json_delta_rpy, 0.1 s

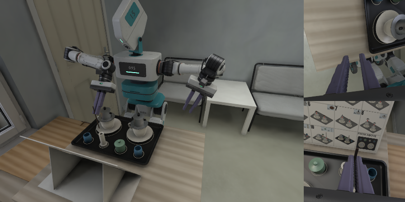R 549 -28 989, 68 0 -74, 0 -100 1, 5. L 401 427 1004, 0 -34 -94, 0 -94 34, 24. Base. Camera 1076 479 1438, -81 -30 -50, -33 94 -3

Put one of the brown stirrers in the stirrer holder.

{"right": {"position": {"x": 4.6, "y": 6.3, "z": -1.1}, "grip": 0.00}}
